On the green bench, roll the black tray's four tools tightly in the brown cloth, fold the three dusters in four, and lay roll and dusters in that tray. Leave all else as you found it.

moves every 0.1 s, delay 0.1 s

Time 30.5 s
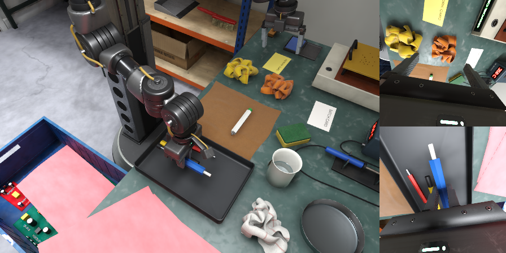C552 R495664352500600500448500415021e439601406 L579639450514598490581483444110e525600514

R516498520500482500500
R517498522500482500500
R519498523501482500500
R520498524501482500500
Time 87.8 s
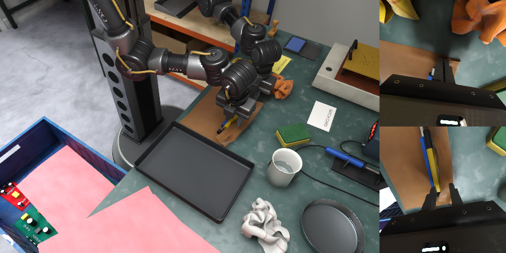C552 R535665390510598514582500443031e460618411 L557678424500600500582500442002e522617493

L502487498
L502488499
L502488499
L501490499
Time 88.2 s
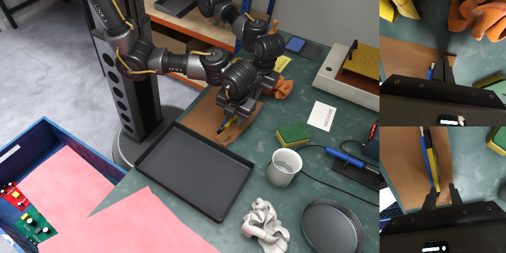C552 R535665390510598514582500443031e460618411 L558671423500600500582500442002e522617491

L500490499
L500491500
L500492500
L500495500
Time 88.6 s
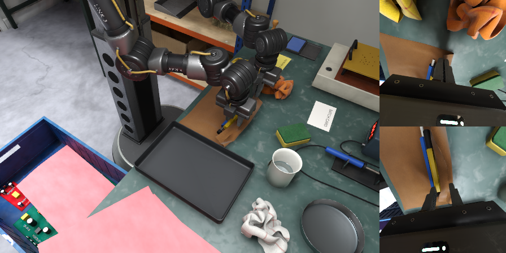C552 R535665390510598514582500443031e460618411 L559667423500600500582500442002e521617491

hold
hold
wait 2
L499499502
L497497504
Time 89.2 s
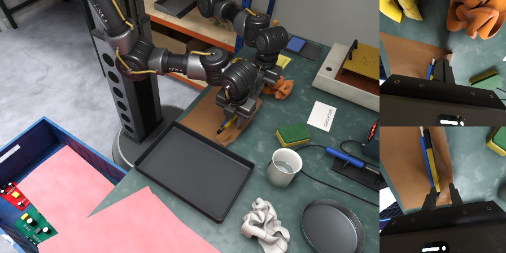C552 R535665390510598514582500443031e460618411 L559666423500600500582500442002e521617491

L496496506
L496495506
L496496505
L497497505
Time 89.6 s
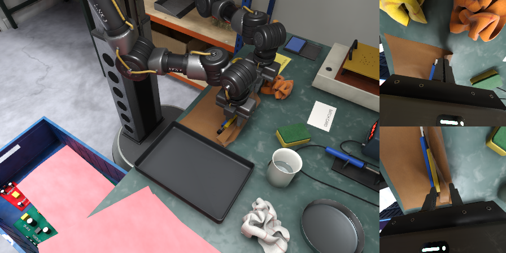C552 R535665390510598514582500443031e460618411 L557664425500600500582500442002e520617492

L498498503
hold
hold
hold
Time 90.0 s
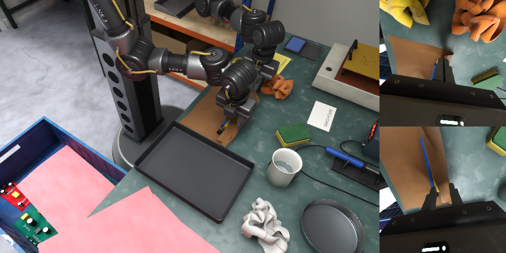C552 R535665390510598514582500443031e460618411 L556664426500600500582500442002e519618494

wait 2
L496502503498500497500
L493505506497500495500
L492506507496500494500
L492506505496500494500
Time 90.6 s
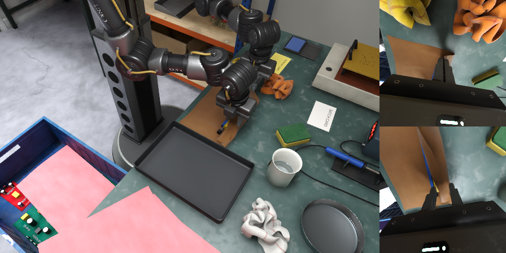C552 R535665390510598515582501443031e460618411 L555665427504600498582496442002e519619498

L493506504496500494500
L494506504496500495500
L495507504496500495500
L495507504496500494500
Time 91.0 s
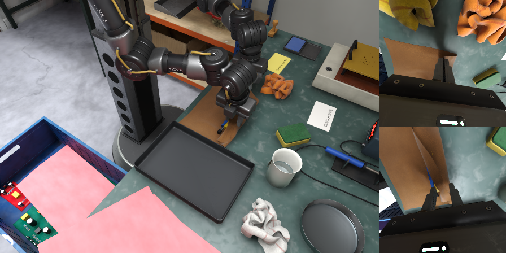C552 R535665390510598515582501443031e460618411 L552668429513599491581484443002e521620509

L496506503496500494500
L496507503496500495500
hold
hold
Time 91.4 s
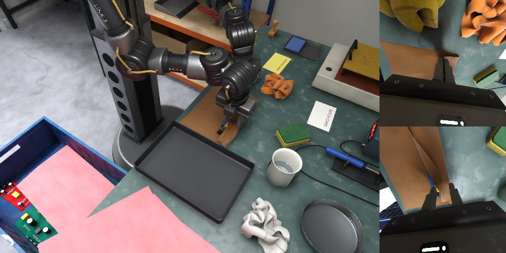C552 R535665390510598514582500443031e460618411 L550671431521597486579475444002e527619516

L499500499499500500500
L499500500
hold
hold
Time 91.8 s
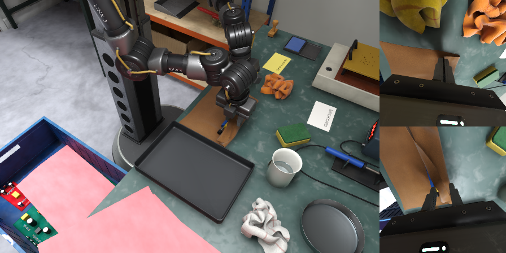C552 R535665390510598514582500443031e460618411 L550671431521597485579474445002e527620516

hold
R503500504497500501508 L501499499501500501500
R506500510495500503516 L502497499
R507500512495500503500 L502496499502500502500
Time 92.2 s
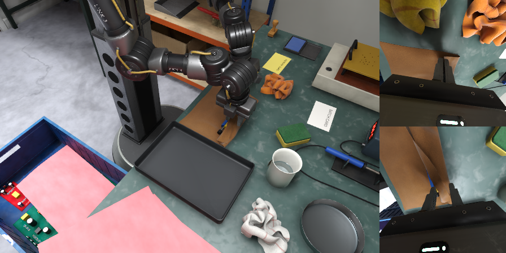C552 R536665391508599512582500443031e460618409 L550670430520597485579475444002e526620515

R506500512495500503523 L503495499502500503500
R505500512495500503500 L502495498502500503500
R505500512496500503500 L503495498503500503500
R506502512498500502500 L503494497503500503500
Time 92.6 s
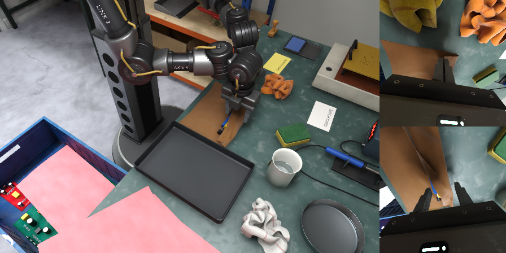C552 R538665396504600505582500443056e462617406 L551669430517598488580479444002e523620512

R507504513499500501500 L503495498502500503500
R506507514 L503496499502500502500
R506508513 L502496499501500502500
R503505509 L501497499501500501500
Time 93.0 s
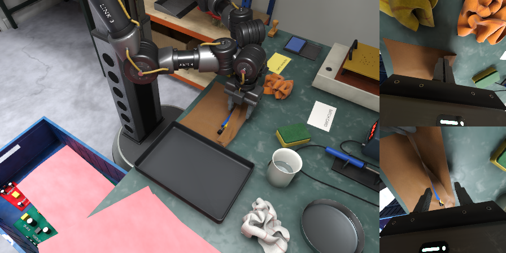C552 R541668402502600502582500443056e465616407 L552667429512599492581485443002e520620506

hold
R500500500
hold
hold
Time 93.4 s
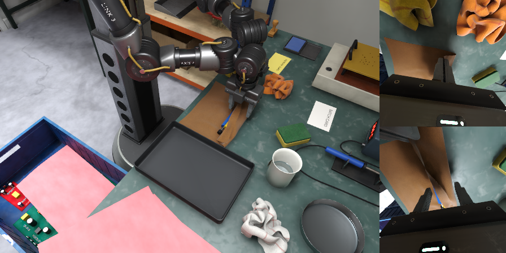C552 R542669403502600502582500443056e466616408 L552666429512599492581486443002e520620506

R499504501
R497508502500500500497
R496508502
R497505502
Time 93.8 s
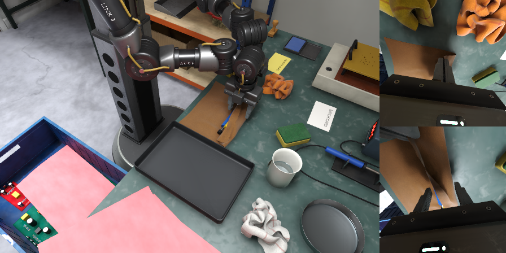C552 R541671404502600503582500443053e465616409 L553666429512599492581486443002e520620506

R498502502500500500495
R497500502
R496499501500500500494
R496499501
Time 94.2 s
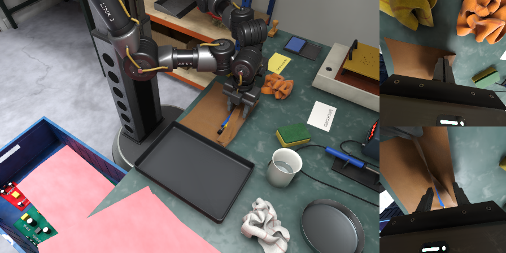C552 R540672405502600503582500443042e463617409 L553666429512599492581486443002e520620506

R497499501500500500494
R497499501
R496499500500500500497
R496499498500500500494
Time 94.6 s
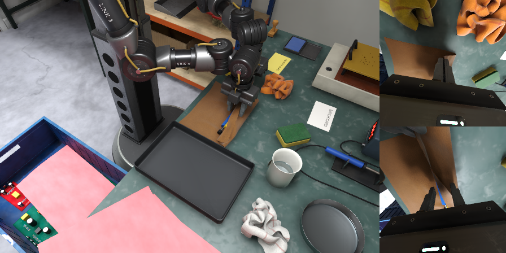C552 R538671405502600502582500443033e462617409 L553666429512599492581486443002e520620506

R495499497
R495499496500500500497
R495499496
R495499495
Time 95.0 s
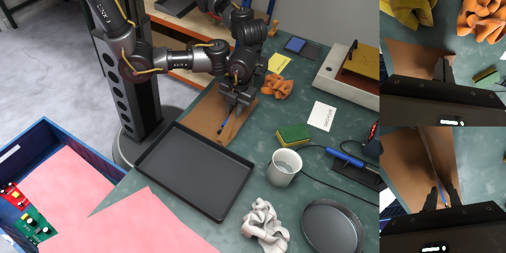C552 R536671404502600502582500443027e460618408 L552666429512599492581486443002e520620506

R495499494
R496500494
R496500494
R495500494
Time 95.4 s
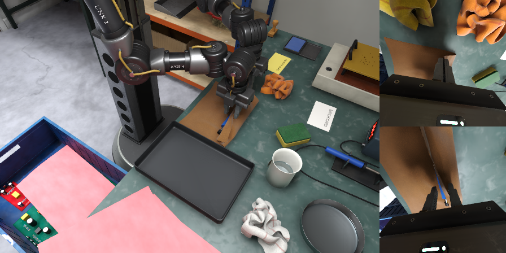C552 R534671401502600502582500443027e458618407 L552666429512599492581486443002e520620506

R494500493
R495500493
R495500492
R494500492
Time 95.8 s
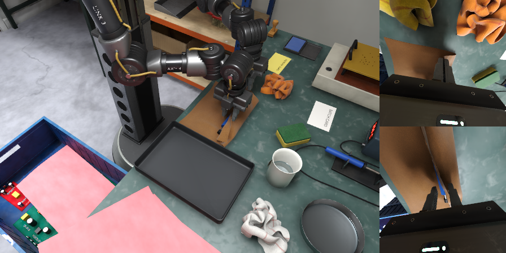C552 R532671398502600502582500443027e456619406 L552666429512599492581486443002e520620506

R494500492
R494500491
R494500491
R494500492
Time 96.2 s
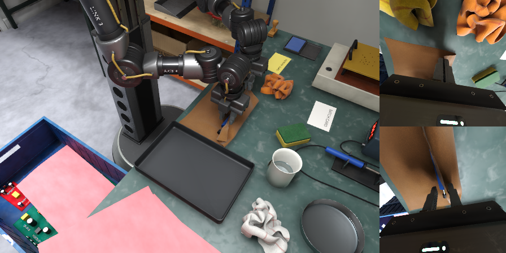C552 R529671395502600502582500443027e454619405 L552666429512599492581486443002e520620506

R496500495
hold
hold
hold
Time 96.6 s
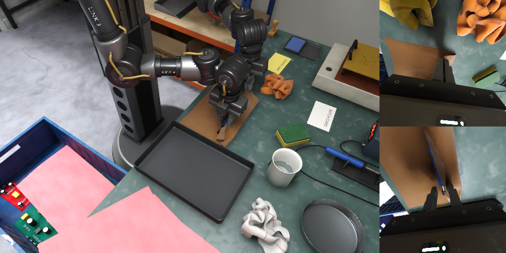C552 R528671393502600502582500443027e453619405 L553666429512599492581486443002e520620506

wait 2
R498500497
R495500494e498500496
R494500492e497500496
R495500493e497501497
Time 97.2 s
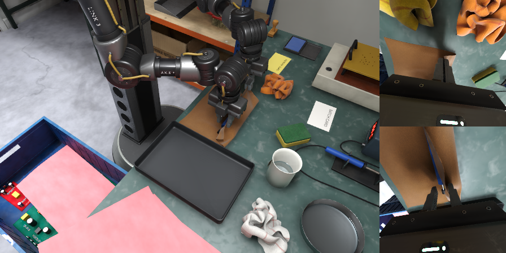C552 R527671391502600502582500443027e452619404 L553666429512599492581486443002e520620506

R495501494
R495501494
R495502494
R496503495
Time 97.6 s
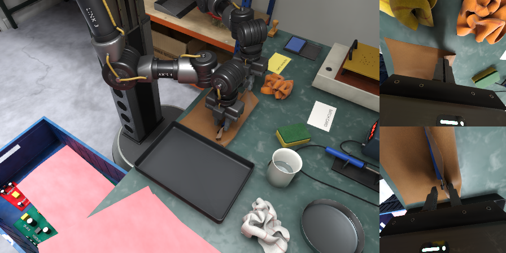C552 R525671389502600503582500443027e450620403 L553666429512599492581486443002e520620506

R495505494
R494506493
R495506494
R496505496
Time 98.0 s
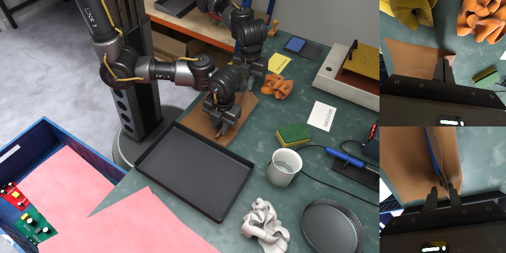C552 R522673386502600503582500443027e449620404 L553666429512599492581486443002e520620506

hold
hold
hold
R500500499500500500495
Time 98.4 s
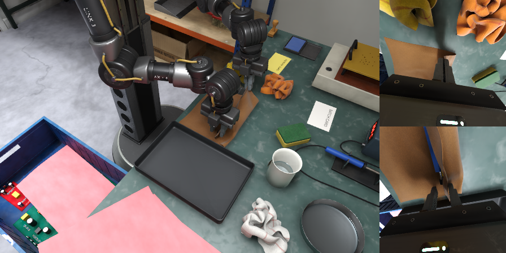C552 R522674385502600502582500443027e448620405 L552666429512599492581486443002e520620506

R501500499
hold
hold
R500500500500500500494
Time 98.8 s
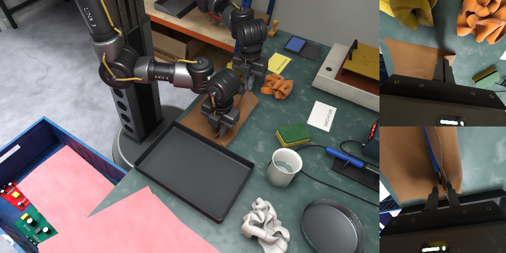C552 R522674385502600503582500443022e449620405 L552666429512599492581486443002e520620506

hold
R501500499500500500495
R502500499
R503500498500500500497
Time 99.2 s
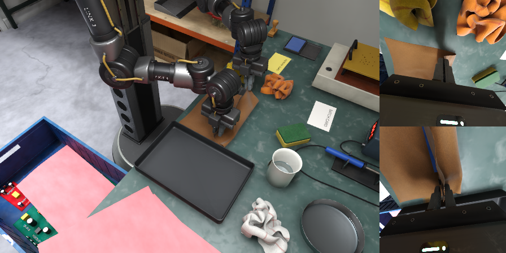C552 R522674385502600503582500443011e449620405 L552666429512599492581486443002e520620506

R503500498
R503500498500500500497
R503500498
R503500498
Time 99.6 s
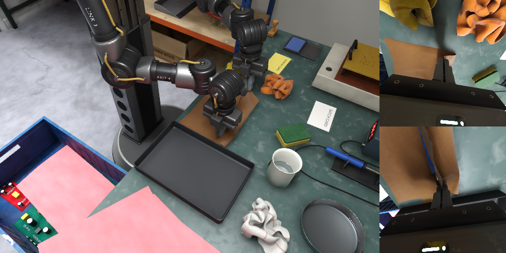C552 R524674384502600503582500443002e451620405 L552666429512599492581486443002e520620506

hold
R500499500500500500497
R500499500500500500504
hold
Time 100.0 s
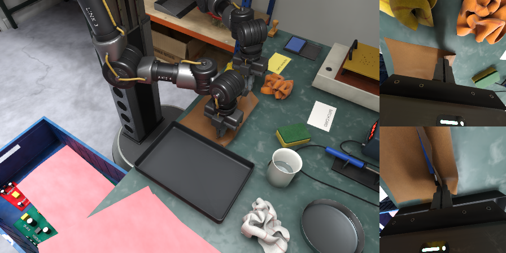C552 R524674383502600503582500443002e451620404 L553666429512599492581486443002e520620506

R500500500
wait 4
R499495499498500497500 L500500500499500499500
R499489499496500493500 L500500500498500498500
R498489500495500492500 L500501501498500498500
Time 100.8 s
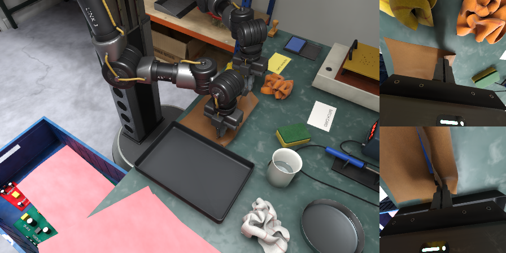C552 R524673383503600501582498443002e450620404 L553666429512599492581485443002e520620506

R498490501494500492500 L500501502498500498500
R497493501494500492500 L500502501498500497500
R497496501495500492500 L501502500498500497500
R497498502494500492500 L501502501496500494500
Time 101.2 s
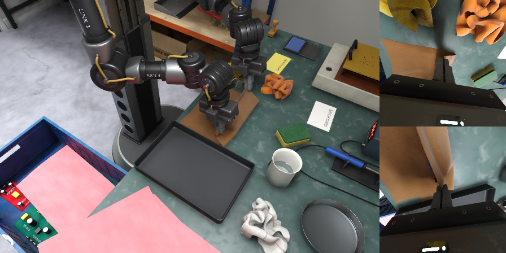C552 R523669383517598492581482444002e440621403 L553667429517598489580480444002e523620510

R496500502492501491500 L499503502494500491500
R494502502492501490500 L497505503493501490500
R494503503492500490500e477499498 L496506503493501490500
R494503502492500491500 L496507503493500490500
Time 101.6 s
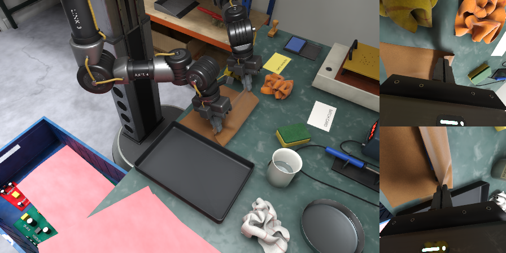C552 R521669384529594481577465446002e430621401 L552668430529594480576465446002e540616519

R495504502492501491500 L496508503493500491500e553477498
R496505501493500491500 L497508503493500491500e546476487
R496505502493500491500 L497507504494500491500e542474476
R497504502494500490500 L498507504494500491500
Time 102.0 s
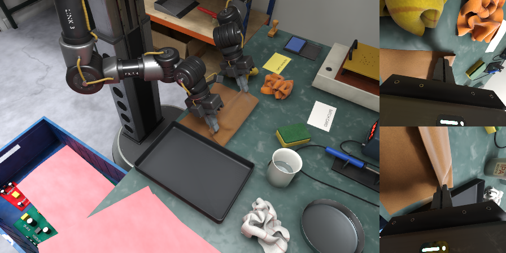C552 R519671385541586471571450451002e422620401 L550672431542586470570449451002e562605513

R498505501494500490500 L499507503494500491500
R498506501494500491500 L499507502495500491500
R499506500494500492500 L500506502496500492500
R499504500496500495500 L500504502497500495500
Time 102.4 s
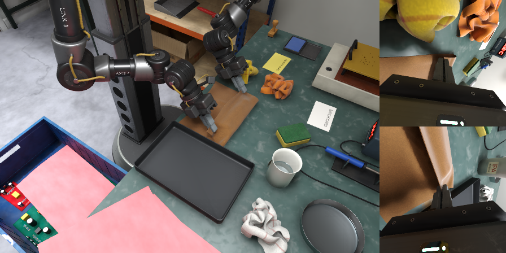C552 R518673386552577463563436456002e417619403 L549674432552577463563436456002e569596495

R499501500
hold
hold
hold
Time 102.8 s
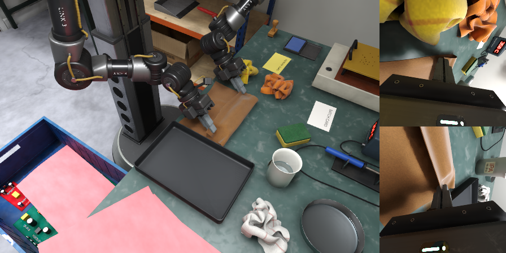C552 R518674386554575462561433457002e416619403 L550675432554574461561433457002e569596493

hold
R499504500499500498500 L500502501500500498500
R498506501498500497500 L500504501499500497500
R497506501498500497500 L500503500498500497500
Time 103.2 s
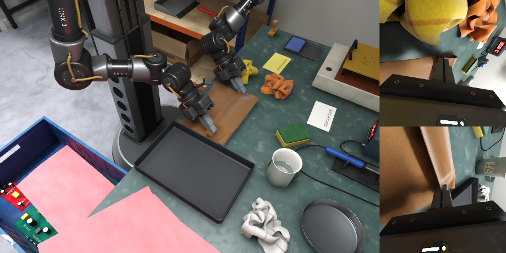C552 R518675386556573461560432458002e415619404 L550676432555573461560432457002e568595490

R497504500498500498510 L500501500498500497510
R498501500499500498507 L500500501499499498507
R498499501500500499512 L500499501500499499512
R498498502 L499498501
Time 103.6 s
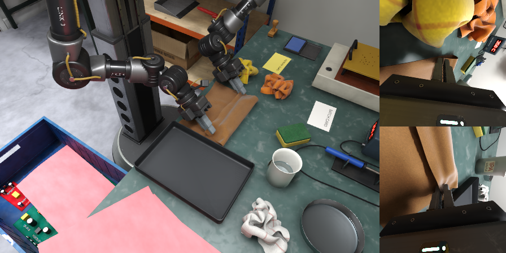C552 R517676386558571459558429459012e414619404 L550676432558570459558429459008e567594487

R498497502500500501506 L498497501501500501508
R497495503504500506500 L496496502503500505500
R495492504508500512500 L494494504506500509500
R494490505509500514500 L493492505507500510500
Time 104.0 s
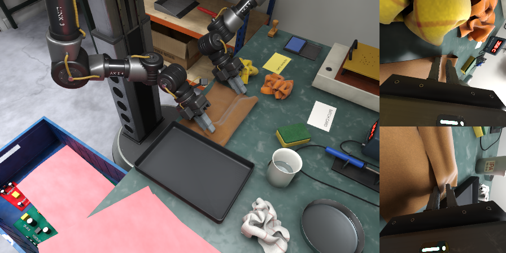C552 R516674387554576462562434457016e415619404 L548675433555575462561433457016e569596494

R493490506509500514506 L492491504507501511506
R494492505509500513500 L492493502507501511500
R496494505508500511500 L494494501507500511500
R497497506507500511504 L495495499507500511504
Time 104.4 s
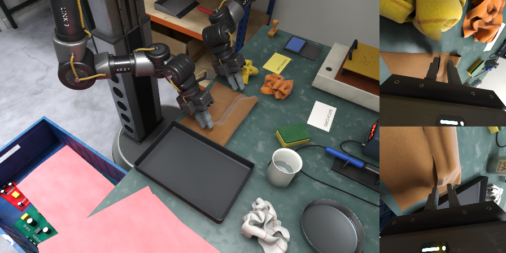C552 R513671389540587472572452450022e419620403 L545672435543585470569448450022e563604511

R498497507507500511500 L495495499508500512500
R499498508508500511504 L494496499508499512504
R497499508508500512500 L493497500509499513500
R496499509508500513500e521496474 L490498499509499514500
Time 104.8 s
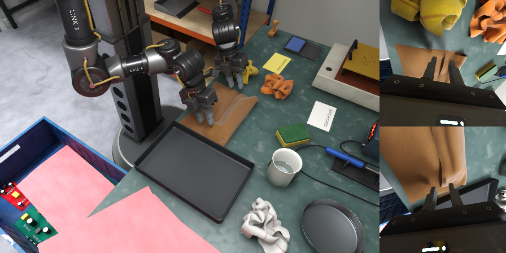C552 R512669393526595482578469446030e430620395 L542670435527595481577467445030e537617522

R494500508507501511500 L488499500507499511500
R493500510505501508500 L487499500505500507500
R491501512504500505500 L486500502504500504500
R489502513503500505503 L483501503503499504503
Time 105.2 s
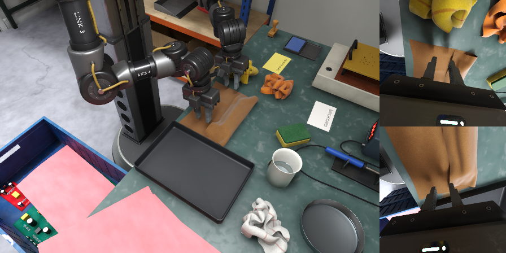C552 R510669397510599492581487443030e436619388 L537670436510599493581488442030e517621516

R487503515503500505500 L480501504503499504500
R485504515503500505504 L478502505503500505500
R482505516504500505500 L477504507503500505500
R482505516504500504500 L477505508503500504500
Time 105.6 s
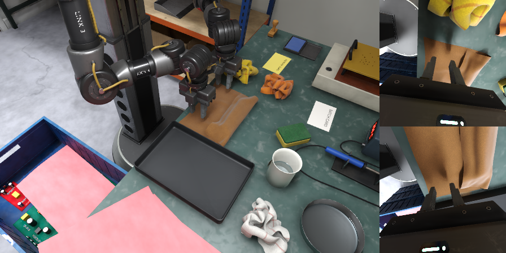C552 R504671404503600497582496442034e434619388 L528671438503600498581496442033e512621516

R489504510502500503500 L485503505502500503500
R496502504
hold
hold
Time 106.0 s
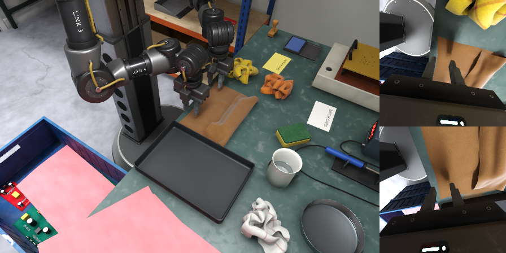C552 R500672407500600500582500442034e433619390 L523672440500600500582500442033e510621516

L500500500
hold
hold
R500503500 L500503500
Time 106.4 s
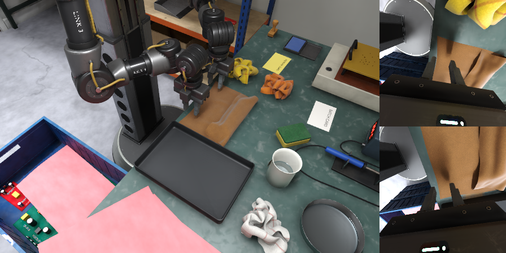C552 R500672407500600500582500442034e433619390 L523672440500600500582500442033e510621516

R500506500500500500497 L500507500
R500508500 L500509501
R500509500 L500510501500500500497
R500510500 L500510500
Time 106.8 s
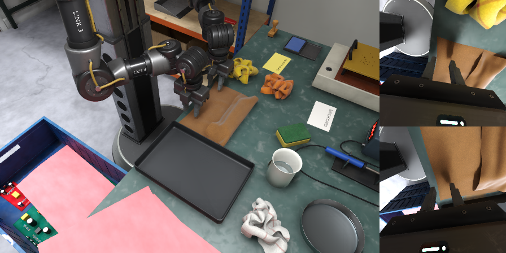C552 R500674407500600500582500442032e432620393 L523674440500600500582500442033e509621516

R500510500 L499510500
R500509500 L499509501
R500507500 L500507501
R500504501 L500504500
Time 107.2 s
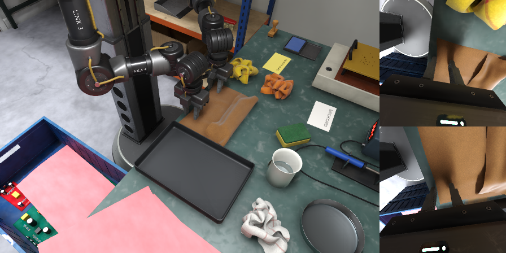C552 R500679407499600500582500442031e431621400 L523679440500600500582500442030e509621517

hold
R500501500500500500497
R500501500500500500509 L500501500
hold
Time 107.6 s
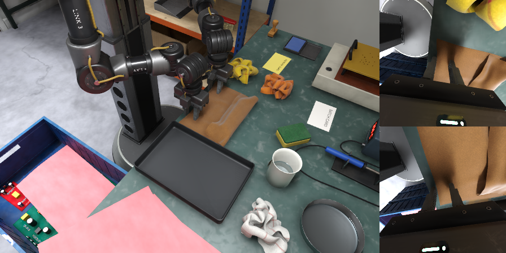C552 R500679407500600500582500442031e431621400 L523679440500600500582500442030e509621516

hold
hold
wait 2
R501501499500500500495 L501501499500500500495
R502501498
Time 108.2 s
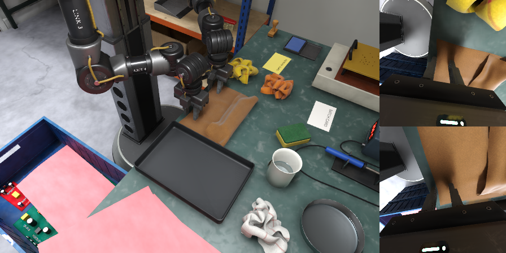C552 R500679407500600499582500442030e431621400 L523679440500600500582500442030e509621517

R503501498500500500493 L502501498500500500493
R502501498501500500493e505500501 L503501498500500500493
R502501498e505500501 L503501498
R502501499500500501493e503500501 L503501498500500500493
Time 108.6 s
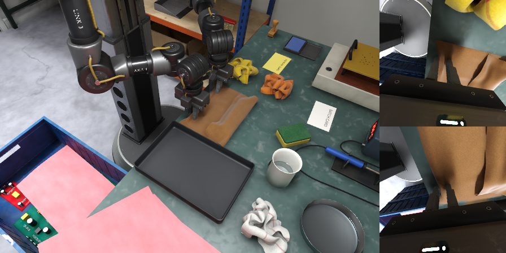C552 R501679407500600500582500442017e432621401 L523679440500600500582500442018e509622516

R503501498e502500501 L504501497
R502501498500500500497e502500502 L503501498500500500496
R503501498e502500502 L503501498
R503501498500500500497e502500502 L503501498500500500497
